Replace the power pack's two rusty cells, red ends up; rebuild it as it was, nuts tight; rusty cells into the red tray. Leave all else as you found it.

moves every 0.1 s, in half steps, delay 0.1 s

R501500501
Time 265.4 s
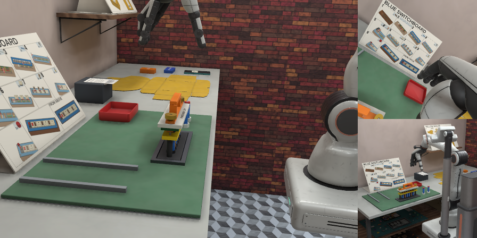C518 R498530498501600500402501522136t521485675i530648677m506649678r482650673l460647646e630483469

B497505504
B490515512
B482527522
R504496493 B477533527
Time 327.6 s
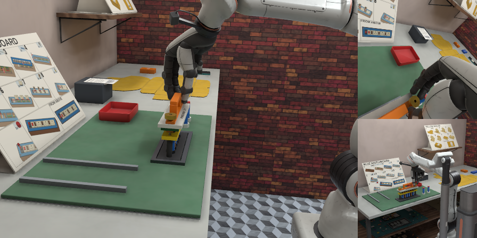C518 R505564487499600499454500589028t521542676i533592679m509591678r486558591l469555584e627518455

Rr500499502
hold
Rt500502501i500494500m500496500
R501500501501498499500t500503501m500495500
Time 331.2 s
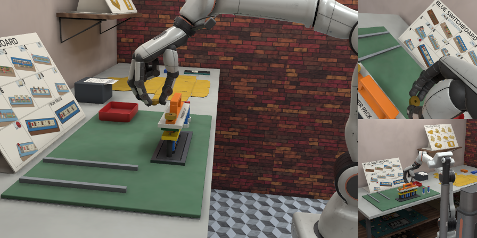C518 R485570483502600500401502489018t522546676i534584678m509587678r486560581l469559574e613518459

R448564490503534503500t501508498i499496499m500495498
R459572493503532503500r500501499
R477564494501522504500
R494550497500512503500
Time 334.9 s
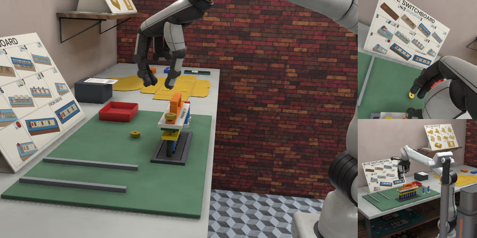C518 R495549453500600500418500557032t522540676i534594678m509593678r486558594l470555585e623518455

R527532465500508497500
R513524484497504497500
R504512496
hold
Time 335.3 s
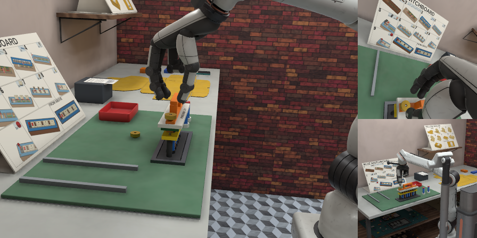C518 R499555446500600500422500563032t522540676i534594678m509593678r486558594l470555585e625518456

hold
R500502500
R500514500
R500526500
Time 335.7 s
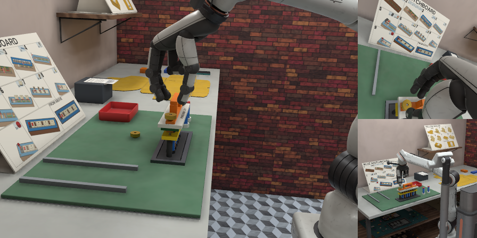C518 R499555446501600500422501562032t522540676i534594678m509593678r486558594l470555585e625518456

R499536501501500501500
R499536501
R501532501
R503520500500500500500
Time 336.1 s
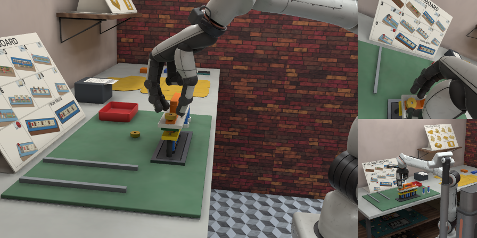C518 R499563446500600500422500562032t522540676i534594678m509593678r486558594l470555585e626518456

hold
hold
hold
hold
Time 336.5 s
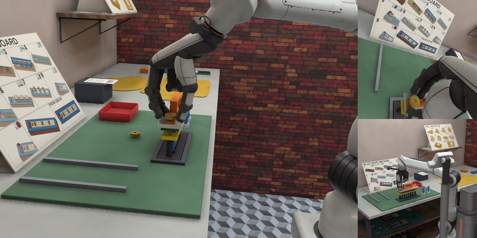C518 R499565446501600500422500562032t522540676i534594678m509593678r486558594l470555585e627518456

R500500503500498500500t500504500i500495500m500495500
R500500503499496501500
R500500503499496501500t500504500i500495500m500495500
R501500501500488500500t500504500i500495500m500495500
R501500501500462500500
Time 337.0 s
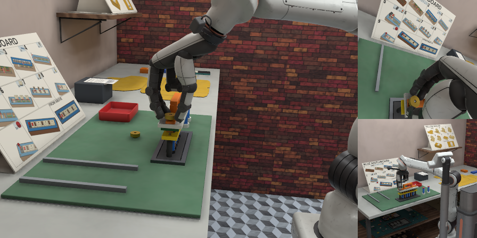C518 R499565446500600500420500560023t522544676i534588678m509588678r486558594l470555585e628518457

R501500501500436500500t500505499i500498499m500498499
R501500501499430501500t501519494i498492497m499493497r500500497l500501497
R501500501499434501500t502530489i497486495m499487494r500500496l501500496
R501498501499436501500t502527490i498488496r500500496l501501496
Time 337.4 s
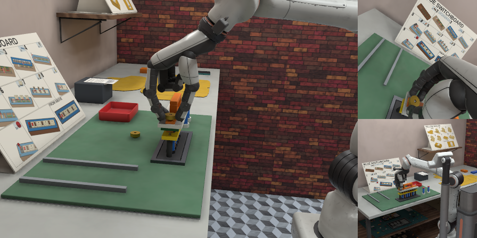C518 R499565446501600501402501518017t522547676i533585677m509585677r486558592l470556583e633518456

R501496501499438501500t502527491i498487496r500500496l501501496
R501496501497440503500t501525491r500500496
R500498500499440501500t501524492i498488496m500488495r500501496l500501497
R500498500499440501500t501522493i498489497m500489496r499501496l500501497
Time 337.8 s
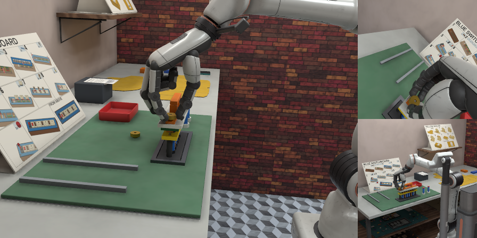C518 R499565446501600501404501471016t522548676i533585678m509585677r486558587l470557578e630518455

R500498500499436499500t501521493i499490497m500490496r499501496l500501497
R501498501499436499500t500520493i499491497m500491496r500501496l500501497
R500498500499448499500t500518494i499492497m500492496r500501496l500501497
R500498500499476499500t500516495i498493498m499493497r500501497
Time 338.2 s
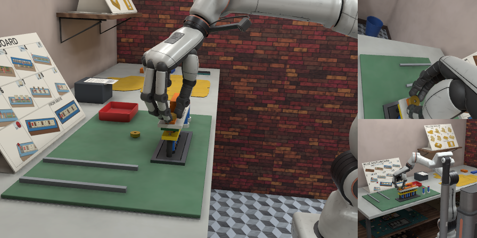C518 R499565447500600501431500428016t522547676i534584678m509585677r486559581l469559574e619518456

Rt500515495i498494498r499502498
R501498501499500499500
Rl500500499
Rt500514496i499495498m500494498
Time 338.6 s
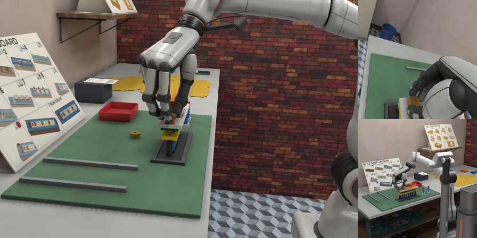C518 R499565447500600500432500426017t522546676i533585678m508585677r486560580l469559573e618518456

R503498500500504500500t500507498i500497499m500497499
R503498500500506500500t500499500i500499500m500499500l500500501
R500498500500522500500i500501500m500501500
R500498500501546499500t500499500i500502500m500501500
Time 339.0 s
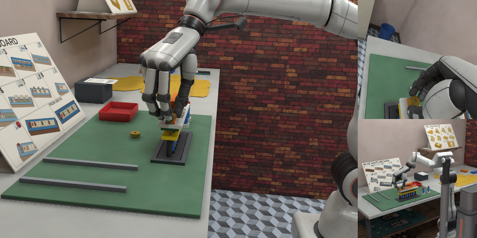C518 R499565446500600500429500429019t521545676i534585678m508585678r485561579l468559572e620518456

R503496500500562500500t500499500i500503500m500502500l501500500
R503496500500564503500t501498500i500503500m500503500
R503496500501562501500t501498500
R503498500501560501500
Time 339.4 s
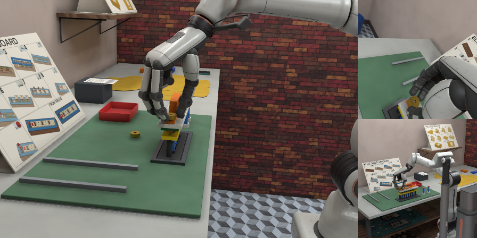C518 R499565446501600499406501467024t522543676i534589678m508588678r485561580l468559573e631518455

R501498499501562501500i500502500m500502500r501497504l501499502
R500498500501560501500r501496505l502496505
R500500500503560500500m500502500r500498509
R501500501501564499500t499500500i500501500l501498508
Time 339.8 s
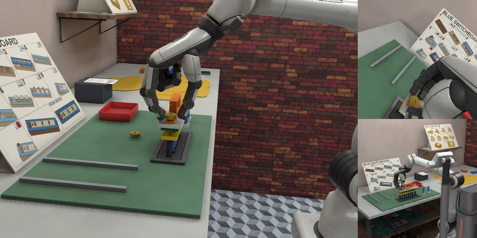C518 R499565446500600499401501513027t522542676i534591678m508590678r486557584l470556576e634518457

R500500500501568499500m501501500r500499505
R500500500503570500500r500500503
R500500500503548500500r500500503l500500502
R499500501501520499500r500500503l500500502
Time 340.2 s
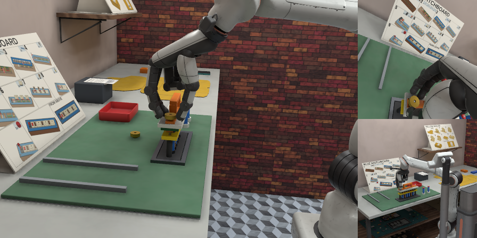C518 R499565446499600499419500559028t521542676i534591678m509592678r486557591l470555583e628518457

hold
R501500501
hold
hold
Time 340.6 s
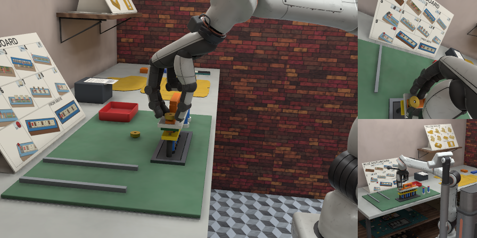C518 R499565446500600500422500563028t521542676i534591678m509592678r486557593l469555585e627518457

R501500501501498499500t500503500i500496500m500496500
R503502500501496499500t500504500m500495500
R503502500500494500500i500496500
R501500501500486500500i499499500m500499500
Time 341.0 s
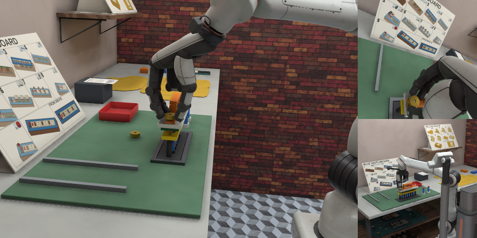C518 R499565446501600500420500561022t521545676i534587678m509588678r486557593l469555585e627518457

R501500501500460500500t501510498i499496499m499495498r500501498l501501498
R501500501500436500500t502519494i498492497m499491496r500500496l501501496
R501498501499430501500t502523492i498489496m499490495r500500496
R501498501499434501500t501519494i499491497m500490496r500500496l501501496
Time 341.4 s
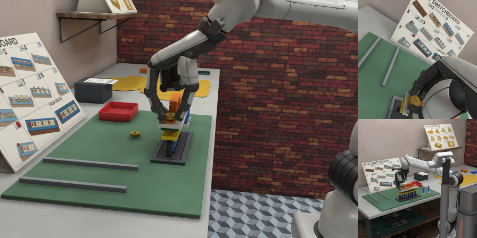C518 R499565446502600501403502524017t522547676i533586677m508587677r486557590l470556581e633518457

R501498501497438503500i499490497m500490496r500500496l501501497
R500498503497438503500r500501496l501501497
R500498503499438501500t500518494i499491497r500501496l500501497
R501498501499440501500t500517495i499493498m500491497r499501496l500501497
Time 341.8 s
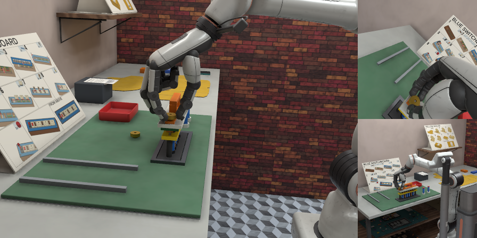C518 R499565446501600501403501476017t522547676i534585677m509586677r486558585l470558577e632518455

R501498501499440501500t500516495r499501496l500501497
R501498501497436500500t500515495m500492497r499501497l500501497
R500498500499434499500t500514496i499494498r500502497l500501497
R500498500499450499500t500513496m500493497
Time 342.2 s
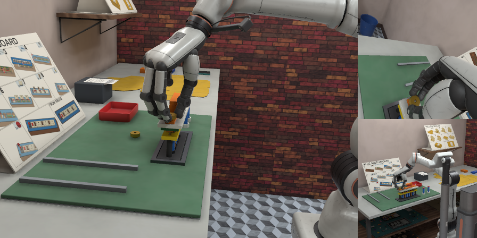C518 R499565447500600501425500434018t521547676i534585677m509587678r486559581l469559573e622518455

R500498500499476499500i499495499r500502499
Rt500513497i499496499r499502499
Rm499494498
Rt500512497
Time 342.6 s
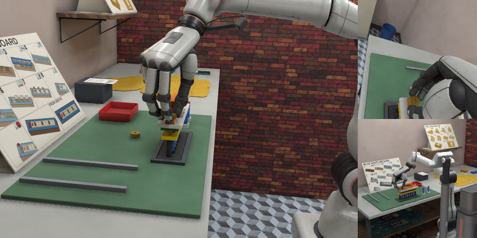C518 R499565447500600501432500426018t521546676i534585677m509587678r485561579l469560572e618518456

R501498501499502499500t500506498i499498499m500497499
R501500501500506500500t500500499i500499500m501500500r500499500
R500498500500522500500t500499500i500501500m501501500
R503498500500546500500t500499500i500502500m500502500
R503498500500562500500t500499500i500503500m500502500
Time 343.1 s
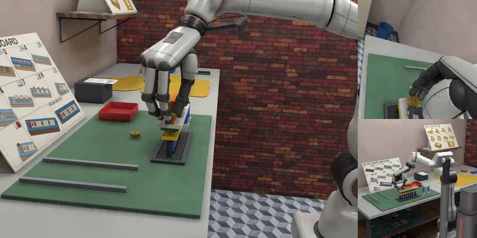C518 R499565447501600500424501435021t521544676i534586678m510588678r486560579l469560572e623518455

R503496500500564500500t500498500i500503500m500503500
R503496500501564501500
R503498500501562501500i500502500r500499502l501498503
R501498499501560501500i500502500r500499505l500498505
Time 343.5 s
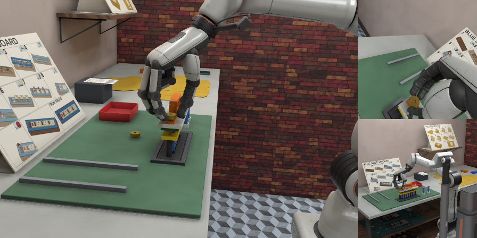C518 R499565446501600500402501479026t521542676i534589678m509591678r486560580l469559572e633518455

R500498500503560500500r500498510l501497508
R500498500503562500500l501498507
R500498500501564501500r500500505l500500504
R500500500500572500500r500500503l501500502
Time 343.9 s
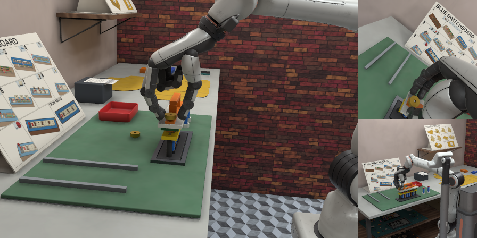C518 R499565446501600499403501525027t521542676i534591678m509591678r486558589l469556581e633518457

R500500500501572499500r500500503l501500503
R499500501504548499500t501499500
R499498501504516499500r500499502
hold
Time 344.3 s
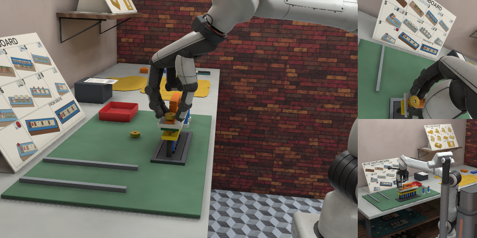C518 R499564446500600500422500562028t521542676i534591678m510591678r486558593l470556584e627518457

hold
hold
R503502500499498499500t500501500i500499500m499498500
R503504500497496500500t500504500i500496500m499495500
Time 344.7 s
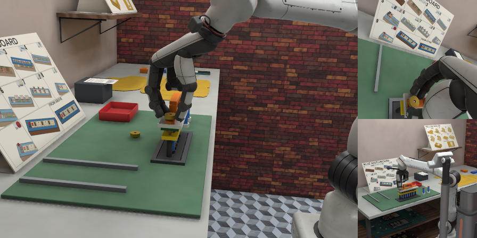C518 R499565446501600500422500562028t522541676i534591678m509591678r486557594l470556584e626518456

R501502501499494501500
R501500501500488500500t500504500i500497500m500497500
R501500501500462500500t500504499m500498499
R501500501500436500500t501515496i499495498m500493497r500501497l500500497
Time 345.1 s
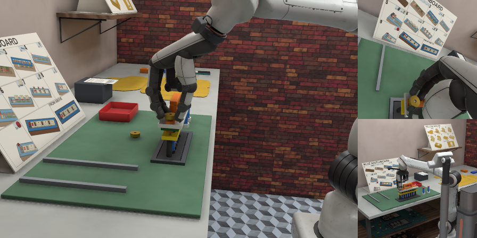C518 R499565446501600500416501555021t522545677i534587678m509587678r486557594l470556584e629518457

R501500501500430500500t502524492i498490496m500489495r500500496l501500496
R501498501499434501500t501522493r500500496l501501496
R501498501497436503500i498490497r500500496l501501496
R501498501497438503500r500500496
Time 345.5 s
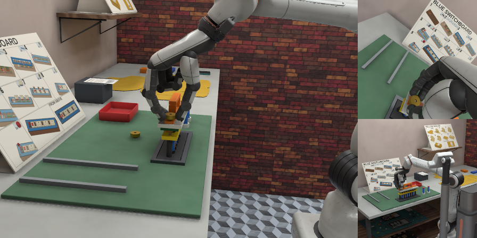C518 R499565446502600501400502500018t523547676i533586677m509586677r486557589l470557579e633518456

R501498501499440501500t500520493m499490496r500501496l500501497
R501498501499440501500t500519494i499491498r500501496l500501497
R501498501499438501500
R500498500499434499500t500518495i499492498m500491497r500501496l500501497
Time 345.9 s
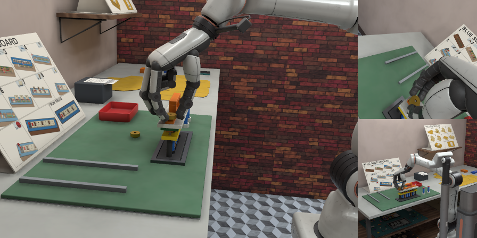C518 R499565446501600501408501461018t522547676i534586678m508586677r486558584l470558576e628518455

R499498501499432499500t500517495m500492497l500501497
R500498500499448499500t500515495i499494498r499501497
R500498500499476499500t500514496i499495498m500494498r499502498l500501499
Rt499512496i499496498m500495498
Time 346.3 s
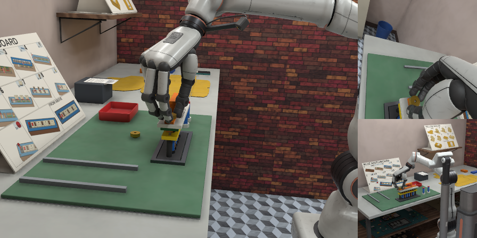C518 R499565446500600501432501427018t522546676i534585677m508585677r486559580l469559573e618518456

Rt499512497i499497499r500502499
Rm500496498
R503498500500502500500t500506498i500498499m500498499
R503500500500506500500t500501500i500499500m500499500r500499500
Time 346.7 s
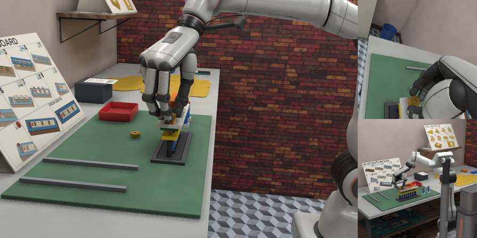C518 R499565446501600500432501427019t522545676i534586677m508586678r486561579l469560572e618518456

R501498499500524500500t500499500i500501500m500501500
R500498500500548500500t500499500i500502500m500502500
R503498500500562500500t500498500i500503500m500502500
R503496500500564500500i500502500m500502500
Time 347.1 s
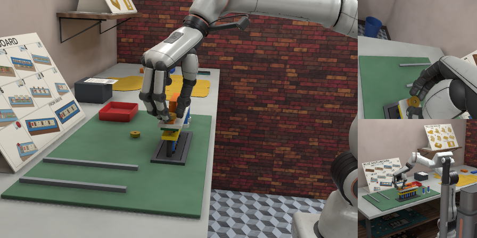C518 R499565446502600500410501456024t522543676i534589677m508589678r486560580l469560572e626518455

R503496500501562501500
R501498501501562501500
R501498501501562501500i500501500m500502500r500499502l500500503
R503498500503562500500i500502500r500498509l501497507
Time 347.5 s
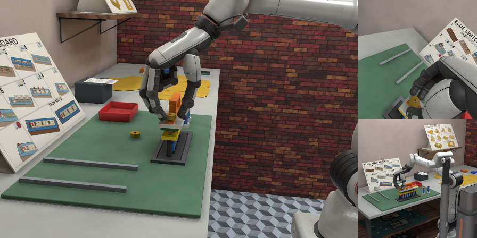C518 R499565446501600499400502501026t522542677i534589677m508590678r486559581l468559574e633518455

R500498500503560500500i500502501r500499507l502495506
R500498500501566501500m501501500r500499504l501498506
R499500501503572500500r500500503l500500504
R499498501503572500500l500501504
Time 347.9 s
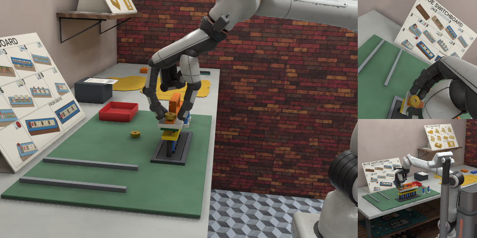C518 R499565446501600499410501544028t522542677i534591678m509591678r486558588l469556581e631518457

R497498500503548500500r500500503
Rr500500503l501499502
R501500501r500500503
R501500501501500499500r500500503
